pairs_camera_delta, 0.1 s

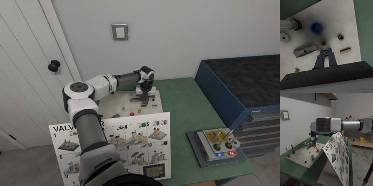R 34 59 845, 0 71 70, 99 8 -9, 12. Base. Camera 658, 0 -71 -70

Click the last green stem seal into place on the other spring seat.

position x=+0 y=-6 z=-6 grip=-12 | base forward=+0 left=+0 turn_left=+0.0
